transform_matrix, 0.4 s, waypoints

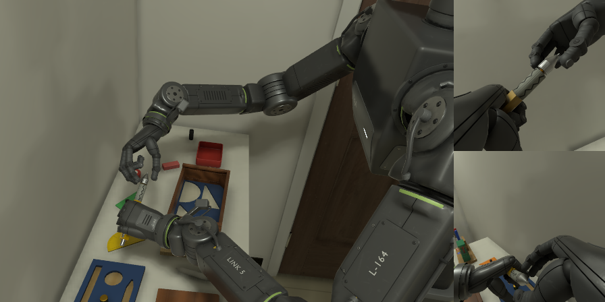R 520 30 991, -38 67 -63, 82 57 11, 25, tips 12 21 104, 20 58 105, 5 59 105, -8 34 56, -18 33 49. L 546 74 914, 53 -49 -69, -82 -10 -57, 19, tips -1 -2 103, 17 -35 54, 4 -34 54, -8 -31 50, -18 -31 46. Base. Camera 338 636 1516, 3 -82 -57, -99 -12 12
right matrix: -0.432 0.817 -0.382 0.520 0.475 0.567 0.674 0.030 0.767 0.110 -0.633 0.991; gripper: 0.025; thumb: 0.012 0.021 0.104; index: 0.020 0.058 0.105; middle: 0.005 0.059 0.105; ring: -0.008 0.034 0.056; little: -0.018 0.033 0.049
left matrix: -0.209 -0.819 0.534 0.546 -0.868 -0.096 -0.487 0.074 0.450 -0.565 -0.691 0.914; gripper: 0.019; thumb: -0.001 -0.002 0.103; index: 0.017 -0.035 0.054; middle: 0.004 -0.034 0.054; ring: -0.008 -0.031 0.050; little: -0.018 -0.031 0.046
base: 0.000 0.000 0.000

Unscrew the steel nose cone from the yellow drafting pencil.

right matrix: 0.573 0.744 -0.343 0.518 0.363 0.144 0.921 0.030 0.735 -0.652 -0.188 0.990; thumb: 0.013 0.021 0.104; ring: -0.008 0.034 0.055; little: -0.017 0.033 0.049
left matrix: -0.209 -0.820 0.533 0.546 -0.868 -0.096 -0.487 0.073 0.450 -0.565 -0.692 0.914; thumb: -0.002 -0.003 0.102; index: 0.017 -0.035 0.051; middle: 0.004 -0.035 0.053; ring: -0.008 -0.033 0.047; little: -0.019 -0.034 0.043
